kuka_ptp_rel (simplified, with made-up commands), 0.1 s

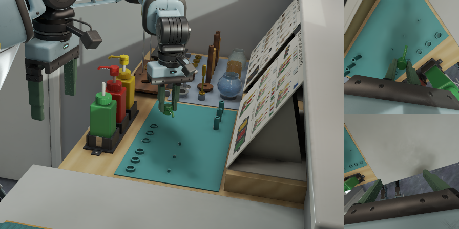R joints 138 53 -85 109 -70 107 -121, 443 -264 309, 0 0 -100, 0 -100 0, 110. L joints 128 38 -106 98 97 -79 5, 526 191 124, 1 0 -100, -80 -59 -1, 25. Torso joints 409. Base. Camera 887 -1062 717, -24 87 -43, 95 30 6

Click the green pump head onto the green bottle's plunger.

R: PTP_REL {A1 -0.16, A2 0.03, A3 -0.08, A4 0.05, A5 -0.09, A6 -0.12, A7 -0.03}
L: PTP_REL {A1 0.40, A2 0.92, A3 1.40, A4 2.67, A5 0.76, A6 -1.56, A7 -7.54}
L: GRIP(14.9)
SET_torso({t1 0.9})
